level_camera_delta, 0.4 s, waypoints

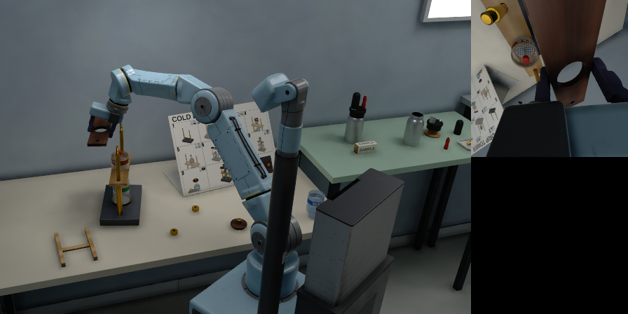R -356 861 1660, -29 96 -2, -95 -29 -8, 57. Base. Camera 1159, 3 49 87, 100 -6 0

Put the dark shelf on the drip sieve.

R513493515500499505490 B500500500
